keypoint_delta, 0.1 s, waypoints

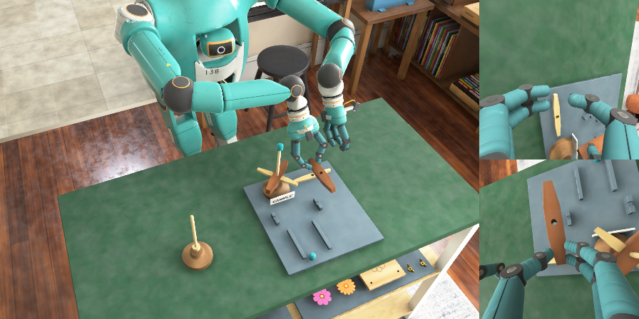R 213 950 853, 32 89 -34, -93 22 -28, 13, tips 0 -15 145, 12 16 147, -12 15 146. L 310 978 937, 22 91 -35, 24 -40 -88, 24, tips 0 21 130, 12 -20 131, -12 -20 131. Base. Camera 1864, 0 74 67, 100 0 0

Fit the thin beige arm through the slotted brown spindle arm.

R477487514501497499527494506t500521490i500482493m500483493 L495507484491509508487506518t500500501i500500500m500500500 B500501500
